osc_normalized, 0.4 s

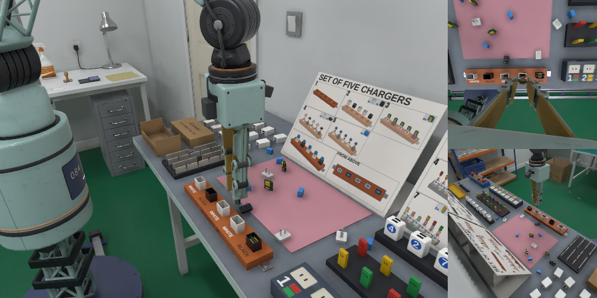R 616 -294 141, 0 1 -100, 28 -96 -1, 27. Base. Camera 573 -895 536, 3 89 -45, 100 -6 -5

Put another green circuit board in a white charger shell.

[-0.001, 0.001, -0.247, 0.003, 0.003, 0.210, 1.00, 0.000, 0.000, 0.000]
